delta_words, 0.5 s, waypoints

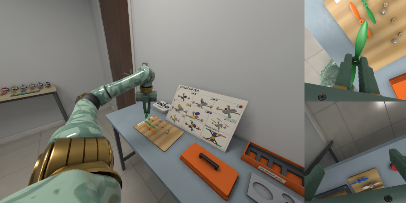R 439 364 -276, 0 100 0, -50 0 86, 110. L -31 314 509, 0 100 0, 100 0 -5, 13. Base. Head 60 26. Camera 500, 0 44 90, 100 0 0

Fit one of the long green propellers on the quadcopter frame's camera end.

R right 0 L right 3 up 31 near 3 cw 13 close 13 B500500500 E500500
